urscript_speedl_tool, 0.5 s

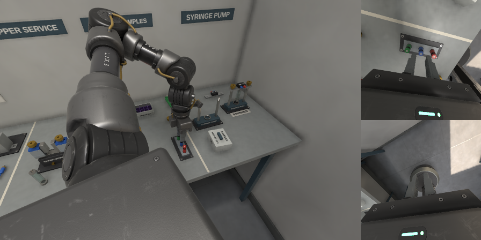R 500 360 -80, 0 100 0, 15 0 -99, 16. L 2 515 470, 0 100 0, 35 0 -94, 24. Base. Head 60 42. Camera 592, 0 67 74, 100 0 0

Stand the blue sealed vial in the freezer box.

speedl(in_tool([0.000, 0.000, 0.000, 0.00, 0.00, 0.00]), a=5) # right
rq_move(218) # right
speedl(in_tool([0.007, 0.000, 0.032, 0.00, 0.00, 0.00]), a=5) # left
rq_move(199) # left
set_base([0.000, 0.000, 0.000])
set_head([0.00, 0.00])
